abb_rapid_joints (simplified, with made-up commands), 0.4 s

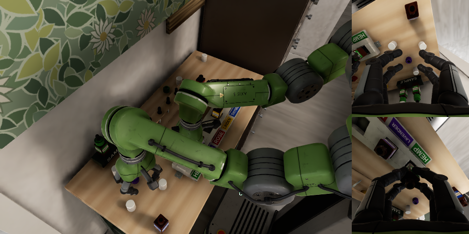R joints -49 1 44 56 135 127 49, 378 150 94, 0 0 -100, -71 70 0, 7, tips 19 -12 145, 18 11 145, -18 11 145, -18 -12 146. L joints 21 -17 51 80 117 151 -15, 427 329 139, 0 0 -100, 38 93 0, 34, tips 18 25 146, 18 -25 146, -18 -25 146, -18 25 146. Torso joints 816. Base. Camera 208 511 763, 32 -53 -78, -84 -54 2
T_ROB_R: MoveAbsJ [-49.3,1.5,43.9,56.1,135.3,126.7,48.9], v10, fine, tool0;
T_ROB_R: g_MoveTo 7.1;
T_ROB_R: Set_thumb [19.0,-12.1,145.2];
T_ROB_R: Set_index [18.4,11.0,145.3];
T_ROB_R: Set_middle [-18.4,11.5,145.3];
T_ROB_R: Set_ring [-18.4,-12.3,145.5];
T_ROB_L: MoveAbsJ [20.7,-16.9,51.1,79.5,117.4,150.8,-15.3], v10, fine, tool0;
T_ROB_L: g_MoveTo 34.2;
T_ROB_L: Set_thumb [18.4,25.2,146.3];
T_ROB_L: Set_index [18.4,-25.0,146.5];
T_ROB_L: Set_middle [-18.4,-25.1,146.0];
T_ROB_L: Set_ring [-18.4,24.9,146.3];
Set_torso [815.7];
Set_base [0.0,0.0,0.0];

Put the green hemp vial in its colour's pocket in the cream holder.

T_ROB_R: MoveAbsJ [-49.5,1.8,40.1,56.9,138.3,121.5,53.1], v60, fine, tool0;
T_ROB_R: g_MoveTo 0.0;
T_ROB_R: Set_thumb [18.8,-2.6,141.2];
T_ROB_R: Set_index [18.4,-4.8,138.2];
T_ROB_R: Set_middle [-18.4,-5.0,137.6];
T_ROB_R: Set_ring [-18.4,5.4,137.5];
T_ROB_L: g_MoveTo 34.4;
T_ROB_L: Set_thumb [18.4,26.0,146.3];
T_ROB_L: Set_index [18.4,-25.6,146.4];
T_ROB_L: Set_middle [-18.4,-24.8,146.0];
T_ROB_L: Set_ring [-18.4,25.0,146.2];
